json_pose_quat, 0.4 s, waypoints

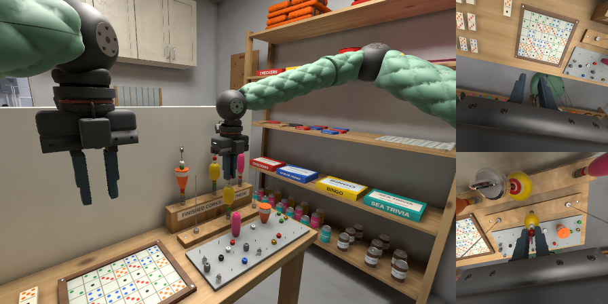R 709 56 169, 0 0 -100, 5 -100 0, 12. L 568 411 257, 0 0 -100, 5 -100 0, 24. Camera 215 438 401, 77 -58 -25, -60 -80 3
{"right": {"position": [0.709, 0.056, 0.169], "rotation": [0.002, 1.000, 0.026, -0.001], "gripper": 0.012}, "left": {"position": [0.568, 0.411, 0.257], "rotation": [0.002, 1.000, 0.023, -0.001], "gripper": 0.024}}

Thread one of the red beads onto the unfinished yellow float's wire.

{"right": {"position": [0.708, 0.056, 0.162], "rotation": [0.002, 1.000, 0.026, 0.000], "gripper": 0.001}, "left": {"position": [0.568, 0.410, 0.257], "rotation": [0.001, 1.000, 0.023, -0.001]}}
